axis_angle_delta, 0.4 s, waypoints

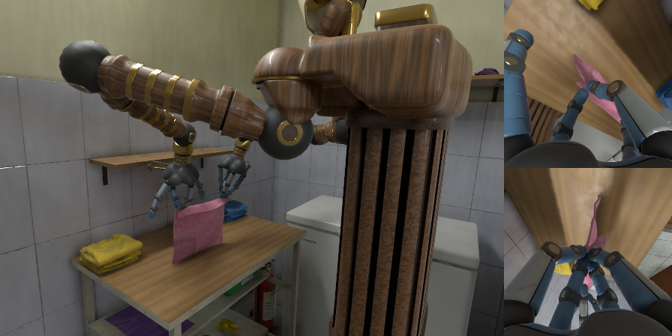R 593 -139 252, 23 29 -93, -71 70 4, 8, tips 0 -18 179, 9 2 181, -3 10 183, -4 -4 181. L 612 94 250, 23 -10 -97, 97 -4 23, 2, tips 0 9 179, 115 0 177, 0 -12 179, -115 0 177. Base. Camera -239 828 592, 56 -81 -17, -82 -58 3

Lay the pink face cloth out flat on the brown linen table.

right position: 2.0 -1.1 2.5; rotation: -0.23 -0.94 0.24 2.2; gripper: 0.0; thumb: 0.0 0.8 -0.4; index: -1.6 -0.2 -1.0; middle: 0.4 -2.0 -1.1; ring: 1.6 0.4 -0.8
left position: 1.3 -0.9 2.5; rotation: -0.23 -0.97 0.07 0.4; gripper: 0.0; thumb: 0.0 -0.9 -0.5; index: 0.0 0.0 0.0; middle: 0.0 1.2 -0.7; ring: 0.0 0.0 0.0
base: 0.0 0.0 0.0
